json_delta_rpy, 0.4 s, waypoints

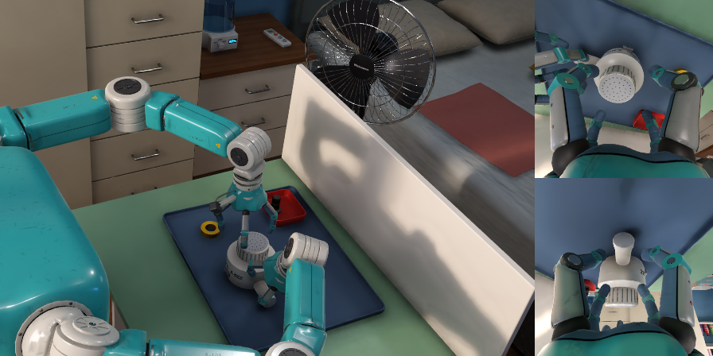R 527 -92 874, 6 50 -86, -65 68 35, 65, tips 0 -39 123, 39 0 123, 0 39 123, -39 0 123. L 522 13 947, 6 -3 -100, -83 55 -6, 87, tips 0 50 122, 50 0 123, 0 -51 123, -50 0 123. Base. Camera -166 -928 2002, 48 62 -62, 84 -53 12

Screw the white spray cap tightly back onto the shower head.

{"right": {"position": {"x": -45.8, "y": -33.2, "z": 56.0}, "rotation": {"roll": -0.4, "pitch": 0.4, "yaw": 0.2}, "grip": 0.52, "thumb": {"thumb_x": 0.0, "thumb_y": -0.2, "thumb_z": -0.1}, "index": {"index_x": -0.2, "index_y": 0.0, "index_z": 0.1}, "middle": {"middle_x": 0.0, "middle_y": 0.7, "middle_z": 0.7}, "ring": {"ring_x": -0.1, "ring_y": 0.0, "ring_z": -0.1}}, "left": {"position": {"x": -57.8, "y": 33.2, "z": 26.4}, "rotation": {"roll": -7.7, "pitch": -6.8, "yaw": 13.7}, "grip": 0.70, "thumb": {"thumb_x": 0.0, "thumb_y": 0.2, "thumb_z": 0.0}, "index": {"index_x": 1.3, "index_y": 0.0, "index_z": 0.0}, "middle": {"middle_x": 0.0, "middle_y": -0.8, "middle_z": -0.1}, "ring": {"ring_x": -0.9, "ring_y": 0.0, "ring_z": -0.2}}}
